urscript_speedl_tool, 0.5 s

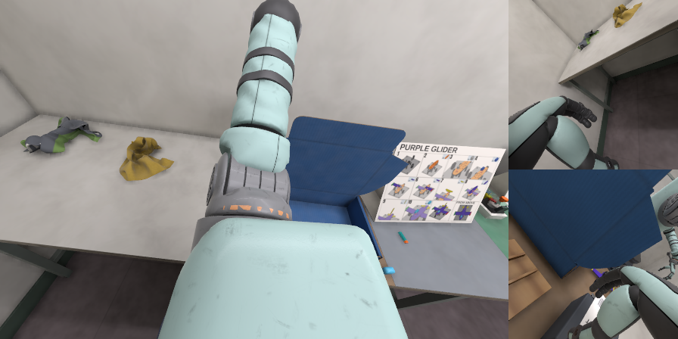R 60 447 518, 0 100 -2, 4 -2 -100, 56, tips 13 5 105, 18 73 105, 3 73 105. L -395 455 -221, 0 100 -1, 65 -1 -76, 58, tips 12 -4 104, 18 -75 106, 3 -75 106. Base. Head -86 46. Camera 1387, 8 72 69, 99 -11 0

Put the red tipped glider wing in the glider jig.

speedl(in_tool([0.011, -0.004, 0.004, -0.01, 0.00, 0.01]), a=5) # right
rq_move(79) # right
set_thumb([0.000, 0.000, 0.000]) # right
set_index([0.000, 0.000, 0.000]) # right
set_middle([0.000, 0.000, 0.000]) # right
speedl(in_tool([0.000, 0.000, 0.000, 0.00, 0.00, 0.00]), a=5) # left
rq_move(70) # left
set_thumb([0.000, 0.000, 0.000]) # left
set_index([0.000, 0.000, 0.000]) # left
set_middle([0.000, 0.000, 0.000]) # left
set_base([0.000, 0.000, 0.000])
set_head([0.00, 0.00])
